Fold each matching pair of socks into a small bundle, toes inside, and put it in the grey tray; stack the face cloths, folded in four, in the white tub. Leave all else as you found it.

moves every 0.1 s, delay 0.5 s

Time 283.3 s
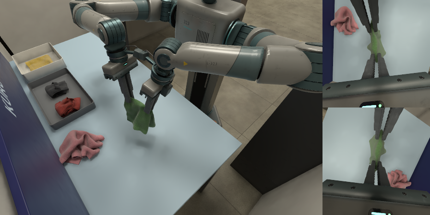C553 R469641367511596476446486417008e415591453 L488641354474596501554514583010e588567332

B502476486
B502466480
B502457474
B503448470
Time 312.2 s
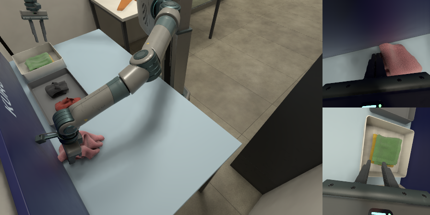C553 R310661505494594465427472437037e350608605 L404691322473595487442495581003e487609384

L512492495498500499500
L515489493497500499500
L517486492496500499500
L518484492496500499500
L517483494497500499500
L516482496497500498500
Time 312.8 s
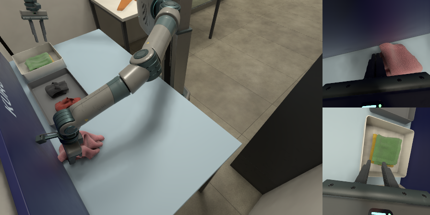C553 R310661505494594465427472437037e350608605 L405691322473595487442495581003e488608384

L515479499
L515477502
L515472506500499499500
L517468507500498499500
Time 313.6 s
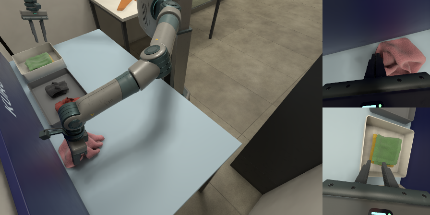C553 R310661505494594465427472437037e350608605 L414682318476595481442501581003e497603383

L516462510501499498500
L515465510
L513470509501499499500
L511476508501499499500
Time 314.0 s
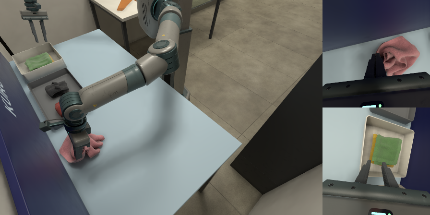C553 R310661505494594466427472437037e350608605 L419671320477595481440501580003e504598382

L507483505
L503490503500499499500
L501495502
hold
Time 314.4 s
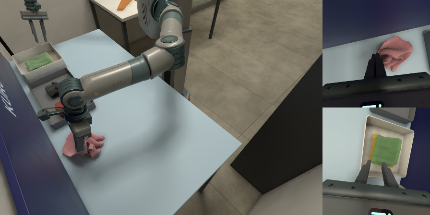C553 R310661505494594465427472437037e350608605 L424660323479596481439502580003e510594383

hold
hold
hold
hold
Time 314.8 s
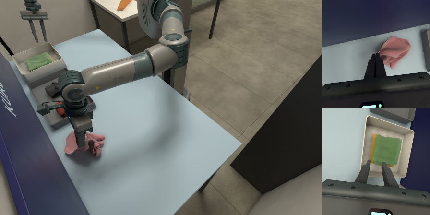C553 R310661505494594465427472437037e350608605 L426655324480596482439502579003e512592383

hold
R506498501500502500500 L503491504
R512497501500504499500 L506483508
R518495501500506499500 L509474512499499501500e511490502
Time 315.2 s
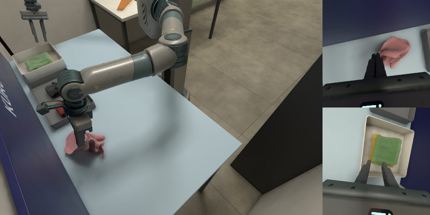C553 R310661505494594465427472437037e350608605 L426655324480596482438502579003e512592383

R523494502499508499500 L511468515
R526494502499510499500 L512462517
R529494502499511498500 L513459519500499501500
R531494502500512498500 L514456520500499501500
R532493502500512498500 L515455521500499501500
R535492502500513498500 L515454523500499501500
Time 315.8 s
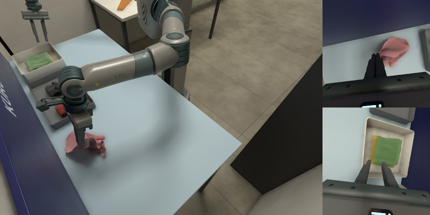C553 R313661505493594466424473440037e350607607 L427651326479596481438502579003e516590383

R536492502499513498500 L515455524499499501500
R537492502499514497500 L515457524e512489504
R538492502499514497500 L515460525499499501500e512489504
R538492501499514497500 L514462526
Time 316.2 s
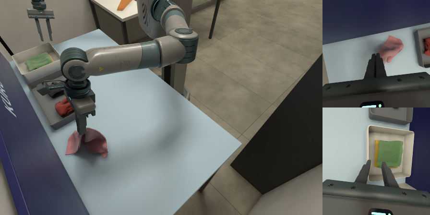C553 R320659505491594466419473449037e350607609 L431640331478596481437502578003e520588384

R538492501500514497503 L514465529500498501500
R539493501499514497500e500490494 L514465532
R538493500499514497500 L514465536500498501500
R537494500499514497500 L513465540
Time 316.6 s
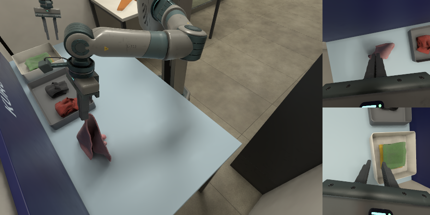C553 R332657505488594467411475462037e351605612 L435625338477595479437501577003e526585386

R536494499499513497500 L512465544500499501500
R535495498499512497500 L510466546
R533495497499512496500 L509468547500499501500
R531496496498511496500 L507470547
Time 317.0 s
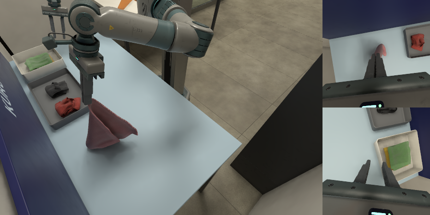C553 R344655505485594468405477477040e351602611 L440615346476595479435501576003e531583387

R530496495498511496500 L505472548e501485505
R531496494497510496500 L503475547500499500500
R531496494497510496503 L500478545
R532497493496510496500 L497483542500499500500
